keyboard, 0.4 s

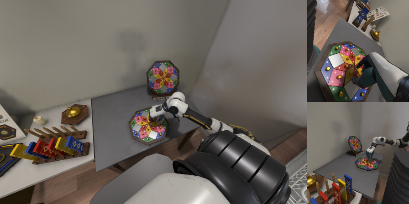R 24 589 341, -3 100 6, -100 -2 -7, 18, tips 15 24 125, 15 70 125, 7 43 74, -10 41 65, -22 39 59. Base. Camera 1435, 2 76 65, 100 -2 0

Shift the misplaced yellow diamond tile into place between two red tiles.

> r3
